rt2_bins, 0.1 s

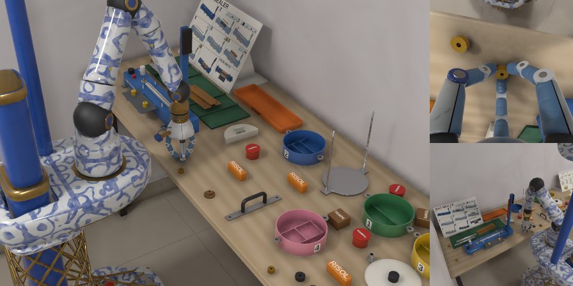R 355 36 19, 0 0 -100, 34 94 0, 19, tips 0 -17 147, 15 9 146, -15 9 146. Base. Camera -398 -1444 1245, 42 70 -58, 86 -51 0

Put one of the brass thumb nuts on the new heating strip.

0 128 128 128 128 128 128 253 128 128 128 128 128 128 128 128 128 128 128 128
